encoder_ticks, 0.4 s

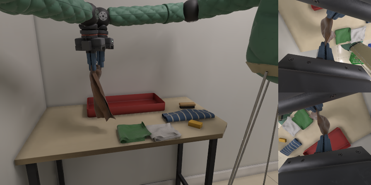R joints 84 5 -94 82 89 -80 -51, 748 249 290, -8 10 -99, 79 62 0, 2. L joints 72 62 -81 116 79 -84 2, 693 318 291, 4 -6 -100, -78 -62 0, 3. Torso joints 866. Base. Camera -55 697 417, 73 -62 -28, -65 -76 0
3000,2107,982,2986,3064,1138,1465,2,2867,2754,1131,3367,2946,1097,2068,3,866,0,0,2048

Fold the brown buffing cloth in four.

3007,2095,972,3038,3048,1160,1714,0,2868,2805,1132,3382,2973,1104,1849,0,864,0,0,2048
